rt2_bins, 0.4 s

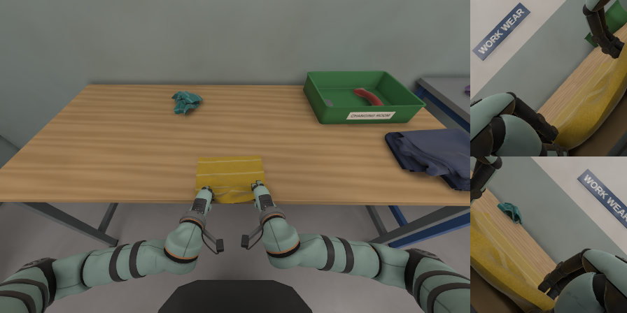R 420 -65 28, 54 8 -84, 83 12 54, 20, tips 13 21 105, 18 55 105, 4 52 106. L 412 79 23, 54 -8 -84, -83 11 -55, 1, tips 13 -29 106, 18 -43 106, 3 -43 106. Base. Head 0 42. Camera 151 0 544, 64 0 -77, 0 -100 0

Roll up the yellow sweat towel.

0 125 127 126 128 128 128 243 128 133 128 128 123 128 128 122 128 128 128 128 128 128 128 253 128 128 128 128 128 128 128 128 128 128 128 128 128 128
